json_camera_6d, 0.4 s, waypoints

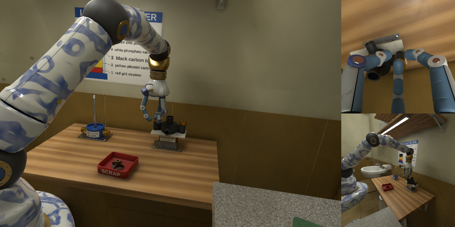R -57 17 867, -8 95 29, -59 -28 76, 15, tips 0 -21 146, 18 11 147, -3 2 140. Base. Camera 414, 7 -95 -32
{"arm": {"position": [-0.057, 0.017, 0.867], "rotation": [-0.806, 0.115, -0.581, -0.588, -0.280, 0.759], "gripper": 0.015, "thumb": [0.000, -0.021, 0.146], "index": [0.018, 0.011, 0.147], "middle": [-0.003, 0.002, 0.140]}, "base": [0.000, 0.000, 0.000]}

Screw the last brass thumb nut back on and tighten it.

{"arm": {"position": [-0.049, 0.022, 0.875], "rotation": [-0.457, 0.234, -0.858, -0.887, -0.194, 0.419], "gripper": 0.057, "thumb": [0.000, -0.021, 0.146], "index": [0.019, 0.011, 0.147], "middle": [-0.063, 0.022, 0.149]}, "base": [0.001, 0.000, 0.001]}
